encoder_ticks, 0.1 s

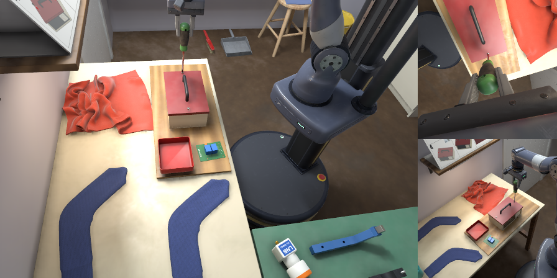R joints 43 30 75 0 73 -106, 412 -324 283, 2 -1 -100, 89 -45 2, 32. Torso joints 501. Base. Camera 857 418 843, -38 -47 -80, -83 55 8
2534,2393,2903,2050,2883,840,32,501,0,0,2048

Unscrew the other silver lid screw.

2533,2391,2897,2048,2890,1041,1,501,0,0,2048
